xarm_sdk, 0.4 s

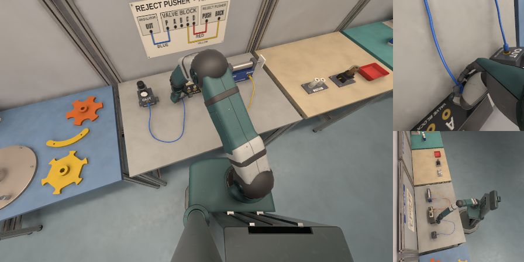R 604 269 895, 54 -38 -75, -25 78 -58, 7, tips 19 32 106, 18 63 108, 6 45 63. Base. Head 0 64. Camera 2 173 1628, 44 0 -90, 0 -100 0
arm.set_servo_cartesian([604.0, 268.7, 894.8, -142.2, 18.9, -148.1])
arm.set_gripper_position(59)
arm.move_thumb(19.1, 32.1, 106.2)
arm.move_index(18.3, 62.6, 107.7)
arm.move_middle(6.5, 44.9, 62.9)
base.move(0.0, 0.0, 0.0)
head.move(0.2, 64.0)

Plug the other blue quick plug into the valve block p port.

arm.set_servo_cartesian([593.6, 266.7, 895.2, -142.4, 17.2, -147.9])
arm.set_gripper_position(53)
arm.move_thumb(17.7, 33.7, 106.2)
arm.move_index(17.5, 60.6, 107.7)
arm.move_middle(6.5, 43.8, 72.6)
base.move(0.1, 0.0, 0.0)
